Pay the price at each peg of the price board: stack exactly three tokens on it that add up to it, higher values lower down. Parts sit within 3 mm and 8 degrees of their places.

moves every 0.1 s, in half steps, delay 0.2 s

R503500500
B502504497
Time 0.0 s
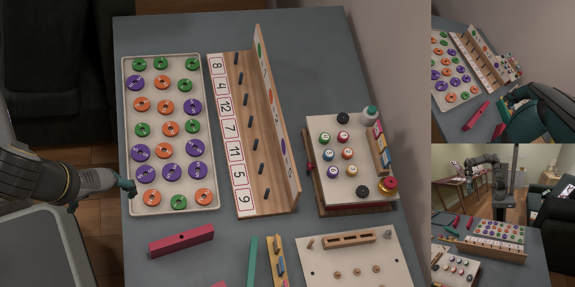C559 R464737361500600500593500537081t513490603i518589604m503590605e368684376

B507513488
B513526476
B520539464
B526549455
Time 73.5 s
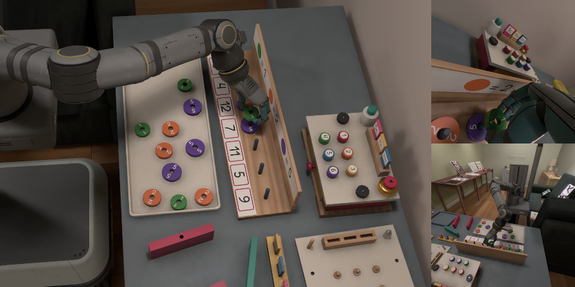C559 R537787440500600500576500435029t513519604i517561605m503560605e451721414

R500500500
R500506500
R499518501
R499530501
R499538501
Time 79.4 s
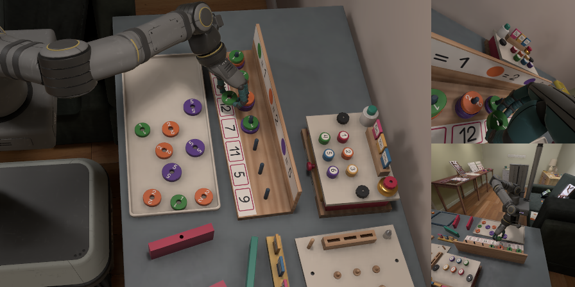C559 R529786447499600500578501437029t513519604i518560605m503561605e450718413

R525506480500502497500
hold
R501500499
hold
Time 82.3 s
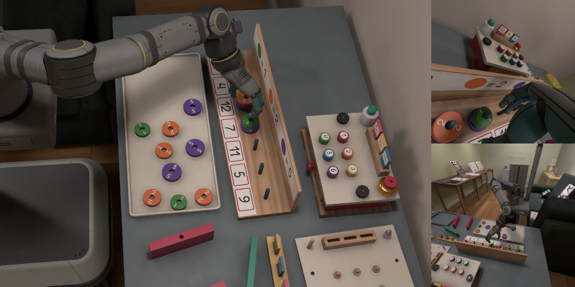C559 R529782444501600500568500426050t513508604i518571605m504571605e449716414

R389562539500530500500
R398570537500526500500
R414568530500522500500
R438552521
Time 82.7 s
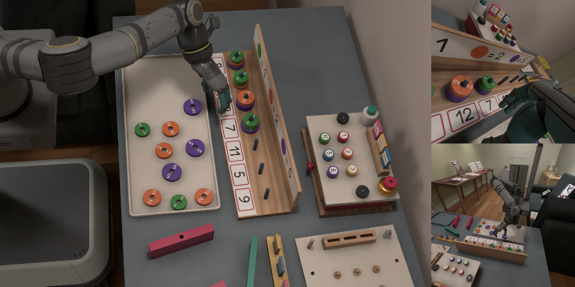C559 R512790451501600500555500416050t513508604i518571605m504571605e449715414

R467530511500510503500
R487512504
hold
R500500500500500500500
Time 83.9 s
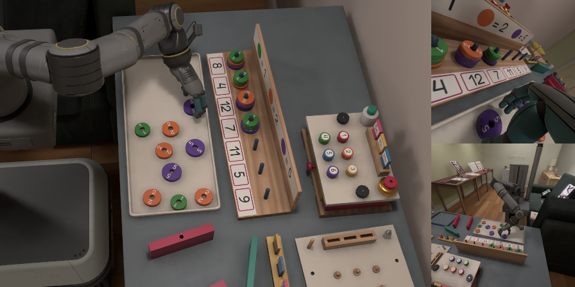C559 R504800454500600500549500413044t513511604i518567605m504568605e452719416

Rt500507499i500496500m500499500
Rt501509499i500495500
R500498500t501509499i500493500m500497500
R500484500500498500500t501510499i499492499m500496499
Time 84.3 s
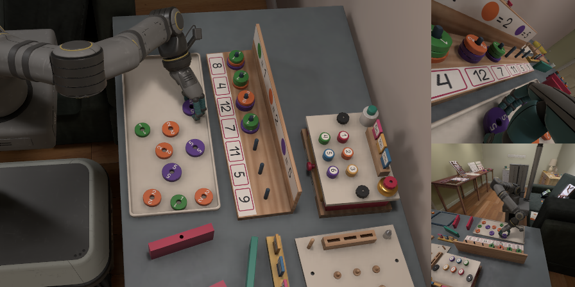C559 R504802454500600500549500413038t513515604i518565605m504566605e452720416

R503466497500496500500m500495499
R516448485500492500500t501511498i499492498
R532438470500490500500
R557436450500488500500
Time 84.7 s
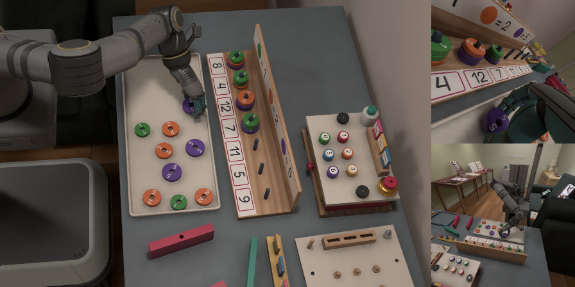C559 R504798454500600500551500414037t513515605i518564605m504565605e451718415

R578440434500486500500
R595452420500484500500
R607466412500482500500
R614480409500482500500
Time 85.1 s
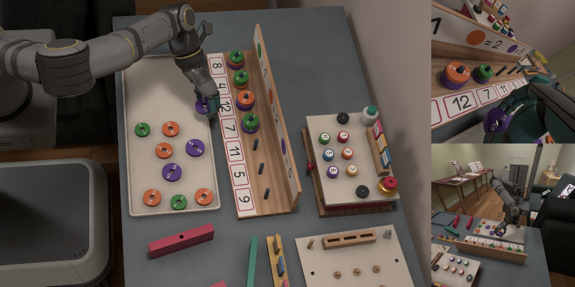C559 R515789444500600500557500418037t513515604i518564605m504565605e447714411

R614492409500484500500
R602500419501488499500
R582506435500490497500
R551506458
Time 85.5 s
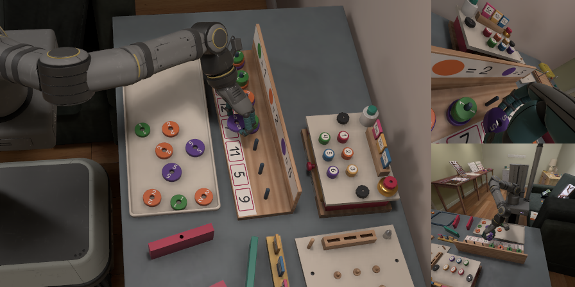C559 R535786429499600500564501424037t513515604i518564605m504565605e449719410

hold
hold
hold
hold
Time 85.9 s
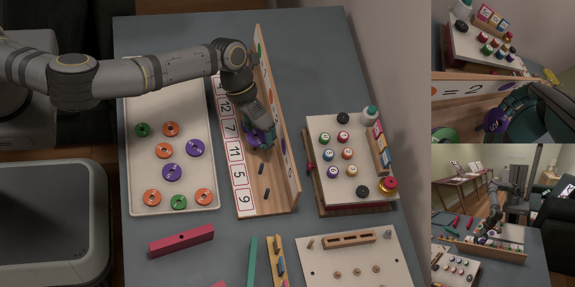C559 R539787425500600500566500425037t513515604i518564605m504565605e450723411

hold
R503504503t500511498
R505510506
R504516507
R501520504
R501530501
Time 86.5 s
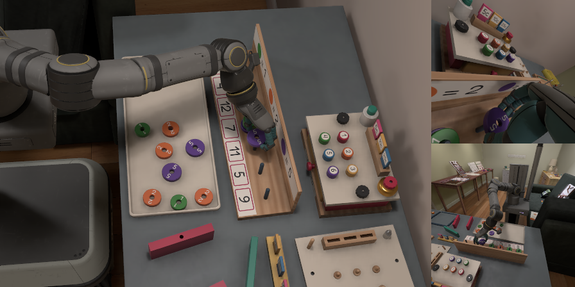C559 R540788425500600500566500425037t513515604i518564605m504565605e451723411

R500542500
R500548500
R500548500t500509499i500495500m500497500
R500536500t500503500i500498500m500499500
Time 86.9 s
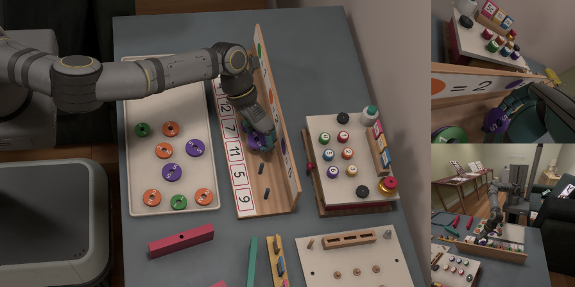C559 R540793426500600500566500425037t512515604i518564605m504565605e452726411

R500524500t500499500i500501500m500501500
Rt500499500m500501500
R500506500t500498500i500502500m500502500
Rt500498500i500502500m500503500
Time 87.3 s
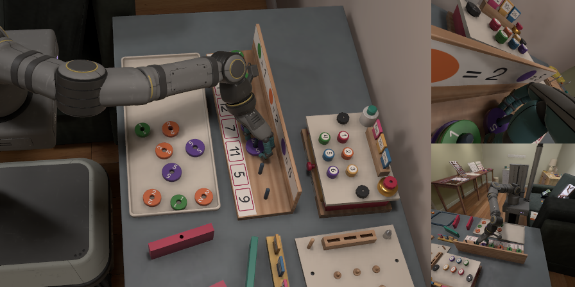C559 R540799426500600500566500425040t512513605i518565605m504566605e453729412

Rt500494500i500505500m500505500
Rt501495500i500504500m500506500
Rm500506500
Rm500505500
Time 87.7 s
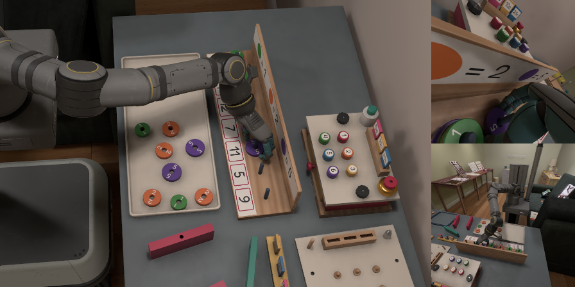C559 R540800426500600500566500425046t512510605i518569605m504569605e453729412

R499490499m500504500
R499472499
R490454498m500500501
R473440497m500497500
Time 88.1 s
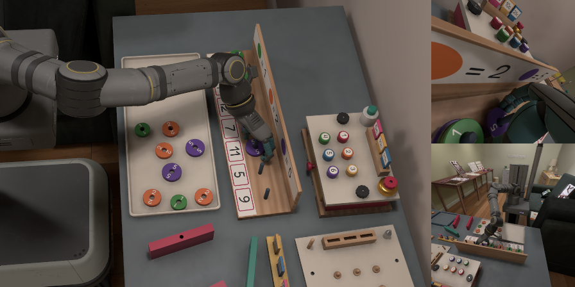C559 R540798426500600500566500425052t513507605i518570605m504574605e452728411

R449440501
R426448500
R409466502
R397490500e439448461
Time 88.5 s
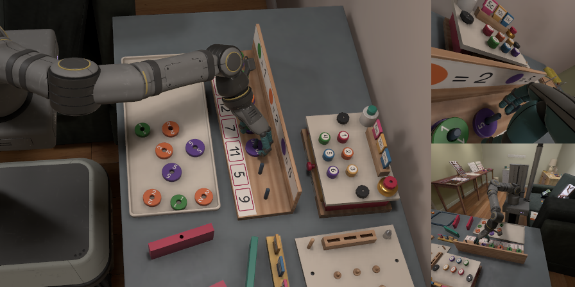C559 R535790426501600500566500425051t513507604i518571605m504572605e447721407

R392512501e441456465
R394534500
R405546500
R419552501
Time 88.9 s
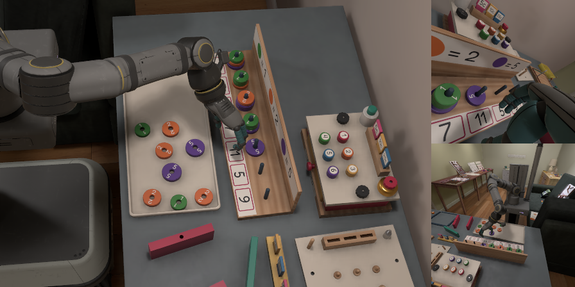C559 R519789426501600500566499425051t513507604i518571605m504572605e438713401

R441544500
hold
R486512499
hold
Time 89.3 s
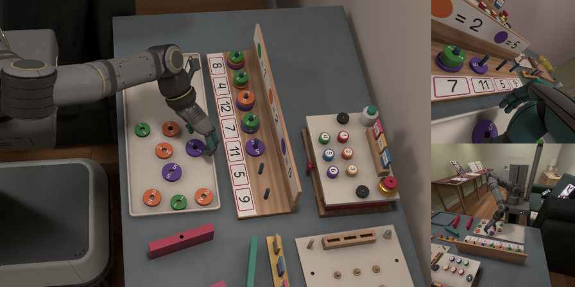C559 R506796426501600500566499425051t513507604i518571605m504572605e434713399

hold
hold
R501514499
R501528499t500503500i500497500m500497500
R501534499t500508500i500491500m500492500
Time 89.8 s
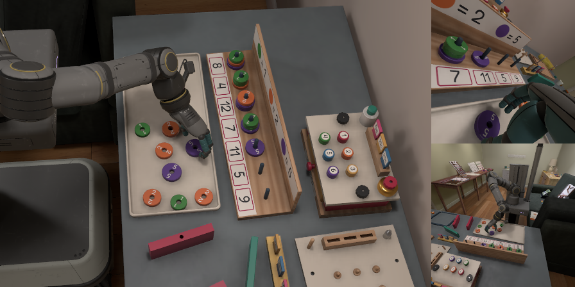C559 R505797426500600500566500425051t513507604i518571605m504572605e434713398

R501528499t500512500i500489500m500488500
R500516500t500504500i500498500m500499500
R500508500t500507499i500497499m500501499
Rt501511498i500495499m500500499
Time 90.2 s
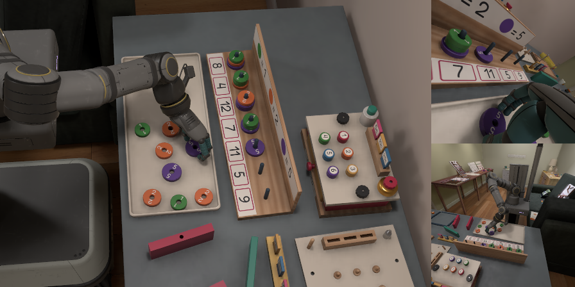C559 R506802426500600500566500425038t513513605i518564605m504564605e436715398

R500498500t501509498
R500482500t501510499i499492499m500495500
R504464499i499491499
R524446500
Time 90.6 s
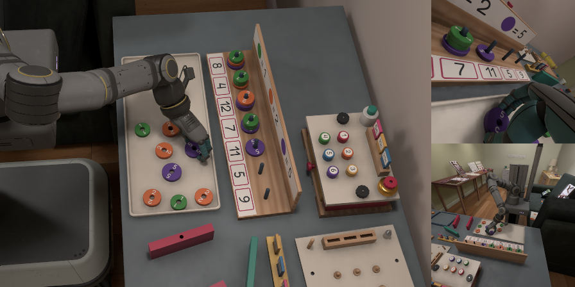C559 R505802426500600500566500425038t513515604i518565605m503566605e436715398

R547438498
R578438499
R602442499
R623456498
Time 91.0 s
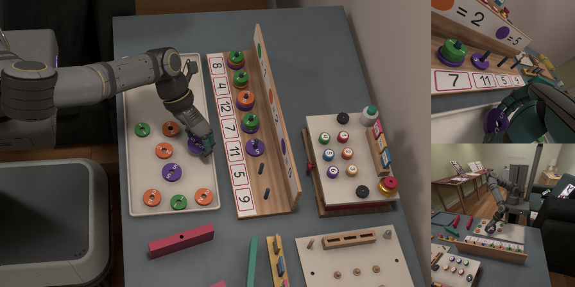C559 R510794425500600500566500425037t513514605i518563605m503564605e436713400

R630472497
R622488497
R601496497
R565500497
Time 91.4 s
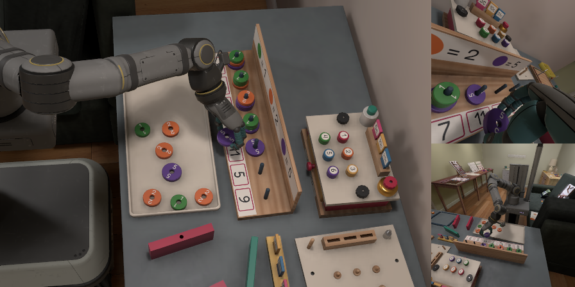C559 R529787425500600500566501425037t513514605i518563605m503564605e446718407

hold
hold
R503500500
hold
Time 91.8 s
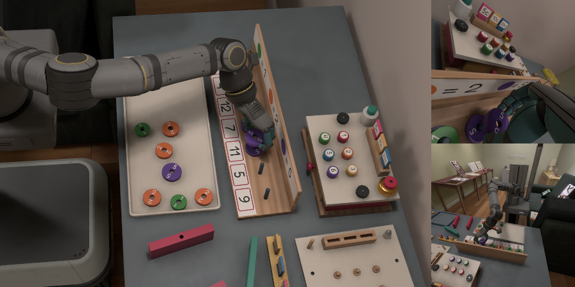C559 R539787425500600500566500425037t513514605i518563605m503564605e450722411

hold
R503504503
R505510506
R505516506
R503520503
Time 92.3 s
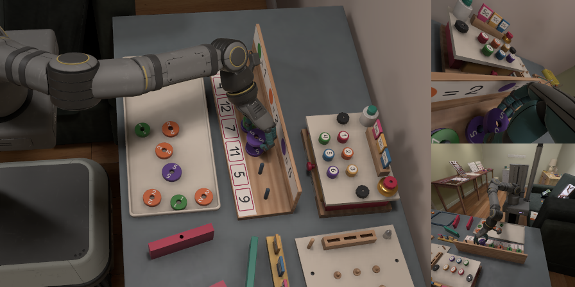C559 R540788425500600500566500425037t513514605i518563605m503564605e451723411

R500526500
R500534500
R500536500
R500534500t500509498i500495499m500498499
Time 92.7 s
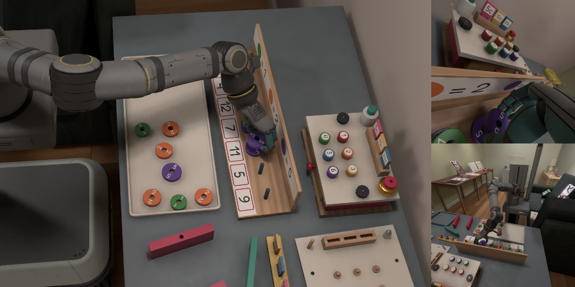C559 R540792426500600500566500425037t513514605i518563605m503564605e452725412

R500526500t500503500i500498500m500499500
R501518499t500499500i500501500m500501500
Rt500498500i500501500m500501500
Rt500498500i500502500m500502500
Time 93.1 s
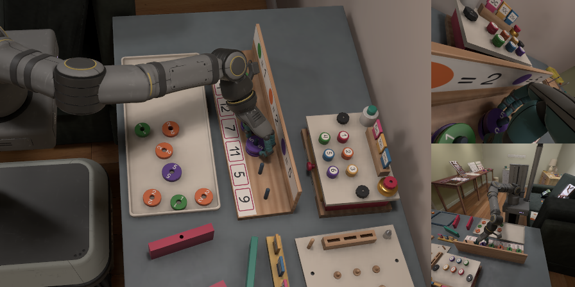C559 R540797426500600500566500425039t512513605i518564605m503565605e452727412

Rt500498500i500502500m500503500
Rt500495500i500506500m500506500
hold
Rt500497500m500503500
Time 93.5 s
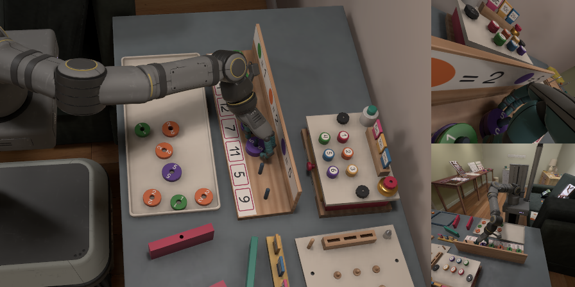C559 R540797425500600500566500425045t512510605i518567605m503568605e453727412

hold
R499486501
R497460500
R486438502t500501500i500499500
R466428504500502500500t501505500i500497500m500498500
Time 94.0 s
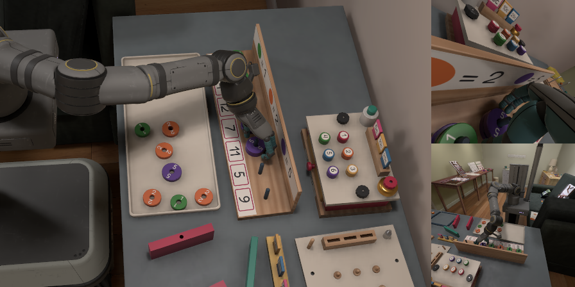C559 R540796426500600500566500425051t512507605i518571605m503571605e452727412

R437434512t500502500i500498500
R410446515500506500500t500502500m500499500
R389464518499508501500t500506500i500496500m500497500
R370480521500510503500t500501500i500499500m500499500
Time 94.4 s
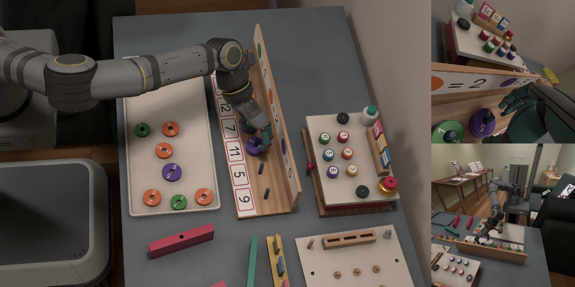C559 R534786427500600500565500424047t513510605i518569605m503570605e446718408

R362498524500512503500t500505500i500496500m500498500
R356514524501514501500t500499500i500501500
R355530525501514501500i500501500
R355540525501514501500
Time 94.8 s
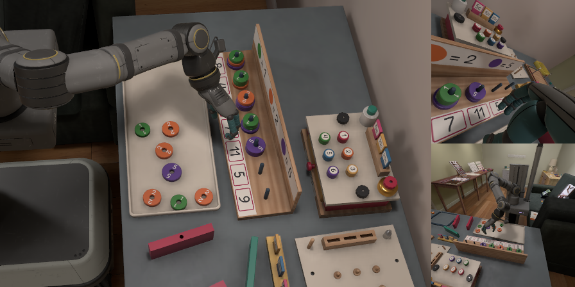C559 R514783430500600500561500421041t513514605i518566605m503568605e436709403

R362548524500514503500
R370554521500516503500
R385554519500514503500
R403548516501512501500
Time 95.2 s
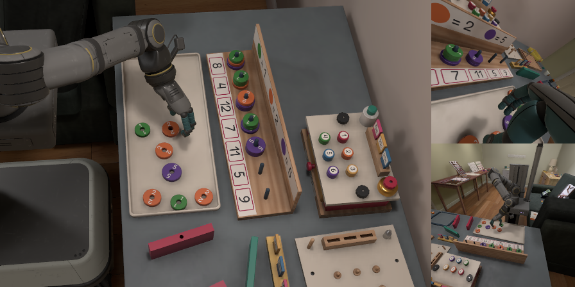C559 R491789434501600500555500417043t513512605i518567605m503568605e430705401

R432536511501508501500
R460522507
R484510504
hold
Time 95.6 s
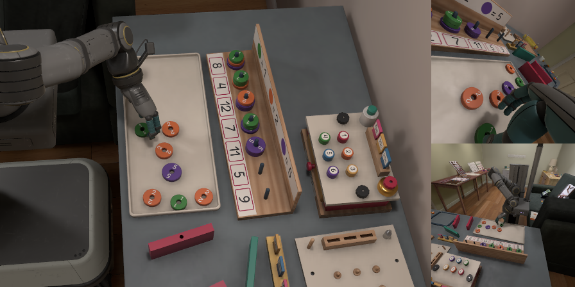C559 R476797437500600500550500413043t513512605i518567605m503567605e430705401

hold
hold
hold
hold
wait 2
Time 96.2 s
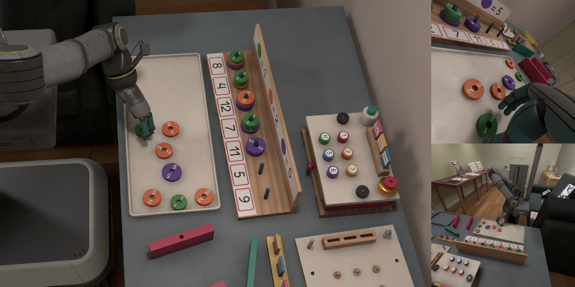C559 R475797437500600500549501413043t513512605i518567605m503567605e430705401

R501516501
R501530501t500503500i500497500m500497500
R501534501t500508500i500492500m500492500
R501528499t500506500i500493500m500493500
R501516499t500505499i500497499m500498499
Rt501509498i500495499m500499499
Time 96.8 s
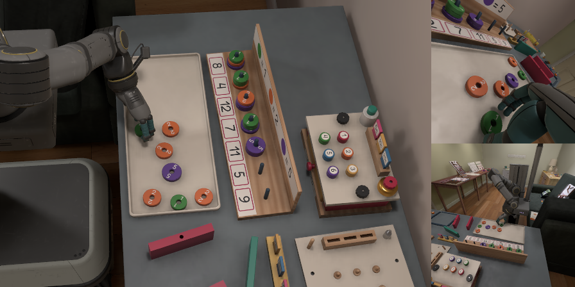C559 R475801437500600500549501413034t513516605i518562605m503563605e433708402

Rt501511498i500494499m500498499
R500496500
R500476500i500493499m500496499
R506450500t500509498m500495499
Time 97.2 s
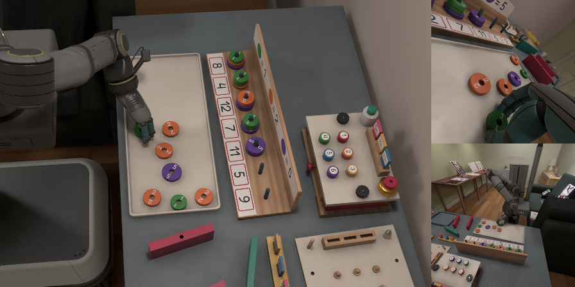C559 R475802437500600500549500413030t513519604i518561605m503562605e434708402

R523434495500496500500t500510498i499493499
R546430491500494500500
R573438485500490500500e482488498
R596450483500488500500e500502497
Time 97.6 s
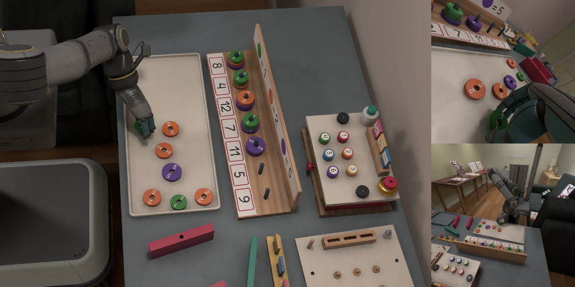C559 R477795437500600500550500413029t513519604i518560605m503561605e429704402

R616462478500486500500e520516501
R630472476499484499500e534524504
R640482472499484499500
R646490472499482499500
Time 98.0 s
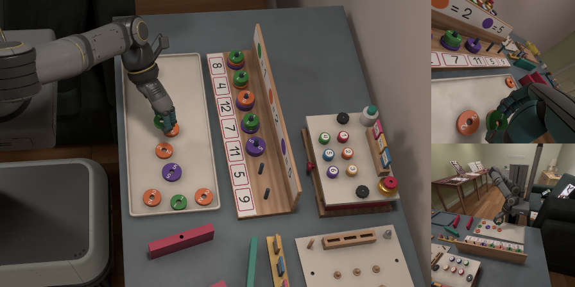C559 R492787434499600500556501417029t513519604i518560605m503561605e430705402

R646498472500482500500
R644504473501482499500
R634508474500484497500
R624510475500484497500
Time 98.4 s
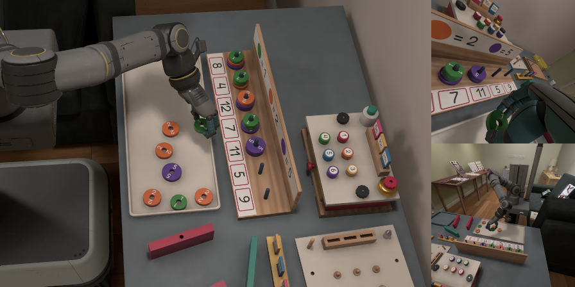C559 R515785430499600500563501423029t512519604i518560605m503561605e439712404

R606510479499486499500
R584510482499488499500
R553506489
R527504494
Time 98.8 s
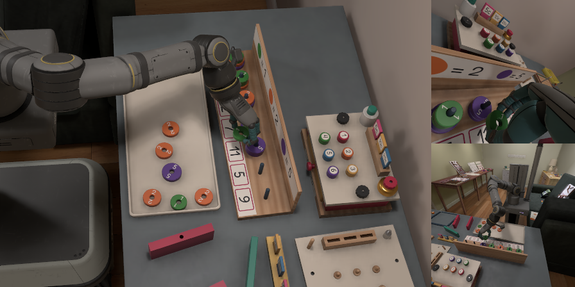C559 R535787426499600500570501428029t512519604i518560605m503561605e448720409

hold
hold
hold
hold
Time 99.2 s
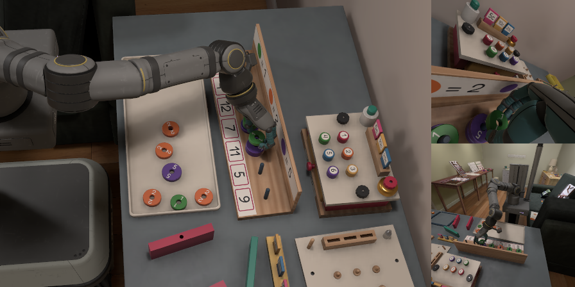C559 R540787425500600500571500430029t512519604i518560605m503561605e449722410

R501504504
R503508506
R501514507
R501520504
R501526501
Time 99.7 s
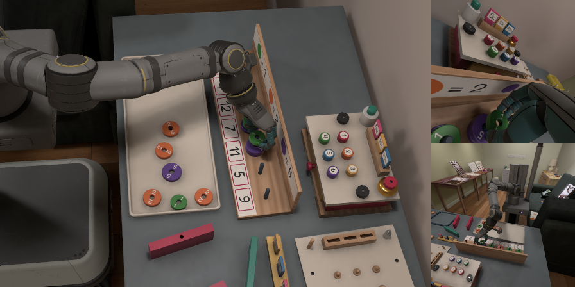C559 R540788425500600500571500430029t512519604i518560605m503561605e450723410

R500532500t500508499i500495499m501497500
R500528500t500503500i500498500m500499500
R500520500t500499500i500501500m500501500
R500510500t500499500i500502500
